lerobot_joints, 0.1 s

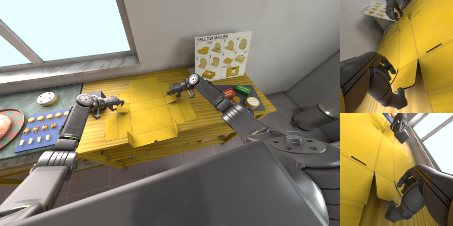R joints 37 30 -35 63 84 -56 -72, 602 -191 30, 19 12 -97, 37 91 19, 20, tips 13 15 92, 14 60 92, 5 37 62, -8 34 55, -18 33 50. L joints 38 23 -28 58 77 -62 -76, 612 168 31, 19 -13 -97, -32 93 -19, 20, tips 12 -15 92, 14 -60 91, 5 -36 62, -8 -33 55, -18 -33 50. Torso joints 795. Base. Head -17 58. Camera 120 -20 630, 50 -15 -85, -29 -96 0
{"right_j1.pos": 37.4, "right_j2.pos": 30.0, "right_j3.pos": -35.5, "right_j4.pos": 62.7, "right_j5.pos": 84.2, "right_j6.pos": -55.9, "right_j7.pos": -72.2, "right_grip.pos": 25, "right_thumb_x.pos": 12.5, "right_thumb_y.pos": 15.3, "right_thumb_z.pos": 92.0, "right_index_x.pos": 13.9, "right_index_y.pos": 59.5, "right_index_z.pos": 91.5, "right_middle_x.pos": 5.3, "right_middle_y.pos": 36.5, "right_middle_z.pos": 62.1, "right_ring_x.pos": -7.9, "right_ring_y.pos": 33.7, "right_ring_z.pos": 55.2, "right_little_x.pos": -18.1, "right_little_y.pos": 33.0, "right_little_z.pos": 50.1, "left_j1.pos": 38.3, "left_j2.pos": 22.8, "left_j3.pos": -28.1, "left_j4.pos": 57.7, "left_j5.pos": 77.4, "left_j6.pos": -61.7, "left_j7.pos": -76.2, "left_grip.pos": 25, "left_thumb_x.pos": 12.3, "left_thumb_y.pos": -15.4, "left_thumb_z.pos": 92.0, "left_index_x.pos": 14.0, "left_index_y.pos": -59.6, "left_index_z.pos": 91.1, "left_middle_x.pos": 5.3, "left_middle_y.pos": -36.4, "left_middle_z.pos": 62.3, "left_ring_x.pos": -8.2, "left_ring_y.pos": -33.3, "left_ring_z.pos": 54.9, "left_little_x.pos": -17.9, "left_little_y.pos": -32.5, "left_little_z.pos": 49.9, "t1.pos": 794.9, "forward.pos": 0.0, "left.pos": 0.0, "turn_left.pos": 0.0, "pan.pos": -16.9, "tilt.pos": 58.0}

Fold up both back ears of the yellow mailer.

{"right_j1.pos": 38.4, "right_j2.pos": 29.9, "right_j3.pos": -36.2, "right_j4.pos": 67.4, "right_j5.pos": 82.9, "right_j6.pos": -56.5, "right_j7.pos": -66.2, "right_grip.pos": 5, "right_thumb_x.pos": 16.6, "right_thumb_y.pos": 21.9, "right_thumb_z.pos": 88.9, "right_index_x.pos": 14.4, "right_index_y.pos": 59.8, "right_index_z.pos": 91.3, "right_middle_x.pos": 5.3, "right_middle_y.pos": 36.5, "right_middle_z.pos": 62.2, "right_ring_x.pos": -8.0, "right_ring_y.pos": 33.6, "right_ring_z.pos": 55.2, "right_little_x.pos": -17.3, "right_little_y.pos": 32.6, "right_little_z.pos": 50.2, "left_j1.pos": 38.5, "left_j2.pos": 22.5, "left_j3.pos": -28.8, "left_j4.pos": 63.2, "left_j5.pos": 75.9, "left_j6.pos": -62.3, "left_j7.pos": -69.9, "left_grip.pos": 4, "left_thumb_x.pos": 15.9, "left_thumb_y.pos": -21.2, "left_thumb_z.pos": 88.9, "left_index_x.pos": 14.0, "left_index_y.pos": -59.6, "left_index_z.pos": 91.0, "left_middle_x.pos": 5.3, "left_middle_y.pos": -36.6, "left_middle_z.pos": 61.6, "left_ring_x.pos": -8.2, "left_ring_y.pos": -33.4, "left_ring_z.pos": 54.3, "left_little_x.pos": -17.5, "left_little_y.pos": -32.5, "left_little_z.pos": 49.3, "t1.pos": 794.7, "forward.pos": -0.1, "left.pos": 0.2, "turn_left.pos": 0.0, "pan.pos": -17.1, "tilt.pos": 57.9}
